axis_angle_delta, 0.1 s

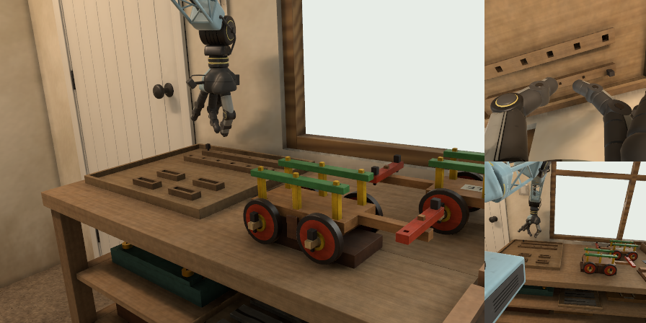R 898 185 936, -1 6 -100, 17 98 6, 22, tips 0 -24 176, 30 125 157, 0 22 178, -30 122 159. Camera 123 -890 1181, 60 76 -26, 77 -63 -6

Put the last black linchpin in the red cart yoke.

position: 1.1 5.6 -1.2; rotation: 0.08 -0.08 0.99 10.8; thumb: 0.0 0.0 -0.1; index: 0.0 -0.1 0.0; middle: 0.0 0.0 0.0; ring: 0.0 0.4 -0.3
